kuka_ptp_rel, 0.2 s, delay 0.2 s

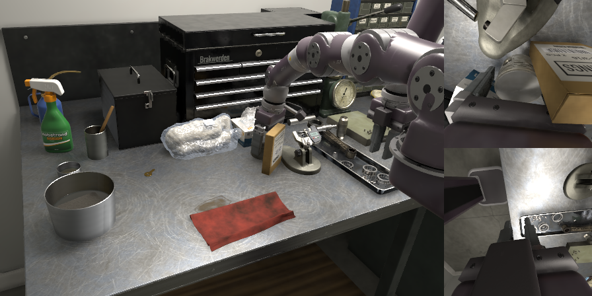R joints -35 25 27 116 2 11 -63, 313 -14 1053, 0 1 -100, 100 9 0, 28. L joints -9 91 0 35 -4 51 38, 632 111 934, 8 4 -100, -45 89 0, 94. Torso joints 900. Camera -241 704 1483, 78 -40 -48, -43 -90 4

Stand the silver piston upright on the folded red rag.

R: PTP_REL {A1 0.00, A2 -0.03, A3 -0.03, A4 -0.01, A5 -0.07, A6 0.07, A7 0.06}
L: PTP_REL {A1 0.04, A2 0.27, A3 -0.21, A4 -0.30, A5 0.07, A6 0.29, A7 -0.09}
L: GRIP(54.8)
